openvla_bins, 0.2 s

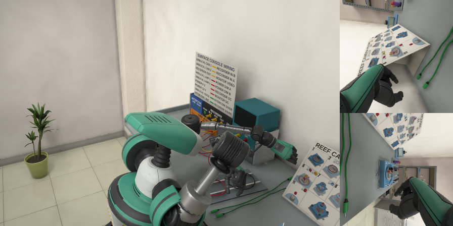R 255 318 1181, -27 91 -31, 90 13 -42, 13, tips 16 27 125, 15 67 126, 6 43 74, -10 40 66, -21 39 60. L 586 231 1427, 65 47 59, -50 -32 80, 13, tips 15 -27 124, 15 -67 125, 7 -44 74, -10 -40 66, -22 -39 60. Base. Camera 948, 0 -90 -43

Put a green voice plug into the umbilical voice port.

113 136 144 128 152 139 34 128 128 128 128 128 128 128 128 128 128 128 128 128 128 128 134 139 135 128 126 128 36 128 128 128 128 128 128 128 128 128 128 128 128 128 128 128 128 128 128
